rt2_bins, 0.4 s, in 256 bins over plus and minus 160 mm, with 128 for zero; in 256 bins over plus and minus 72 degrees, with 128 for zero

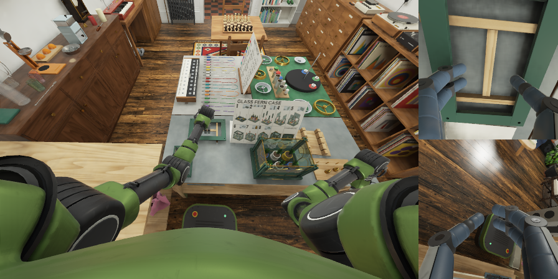R 202 -644 137, -74 15 -65, -38 71 59, 12, tips 0 -15 146, 12 14 147, -12 14 147. L 673 44 44, 0 0 -100, 100 3 0, 64, tips 0 41 145, 12 -40 147, -12 -39 146. Base. Camera 101 1 846, 51 3 -86, 5 -100 0

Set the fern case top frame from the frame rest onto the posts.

0 128 128 128 128 128 128 232 128 128 128 128 128 128 128 128 128 128 128 117 128 128 128 126 128 128 128 128 128 128 128 128 128 128 128 128
